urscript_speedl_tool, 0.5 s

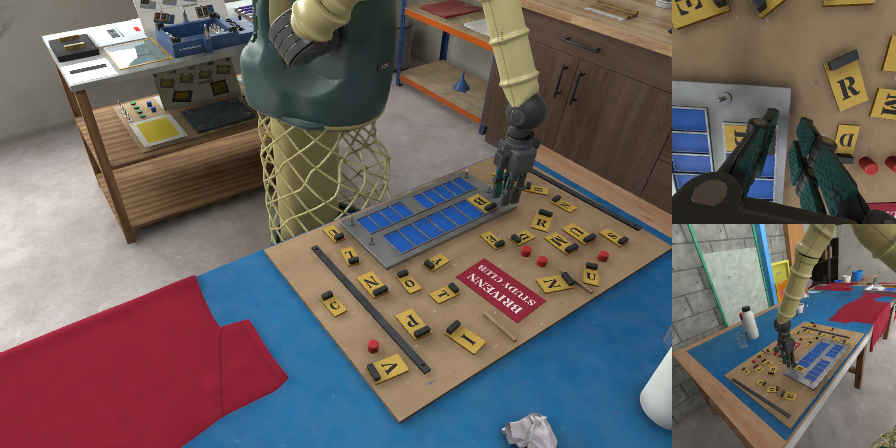R 430 772 1054, 1 100 0, 33 0 -94, 25. Base. Camera 845, 0 64 77, 100 0 0

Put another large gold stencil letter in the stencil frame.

speedl(in_tool([0.165, 0.071, 0.004, 0.00, -0.01, 1.37]), a=5)
rq_move(199)
set_base([0.000, 0.000, 0.000])
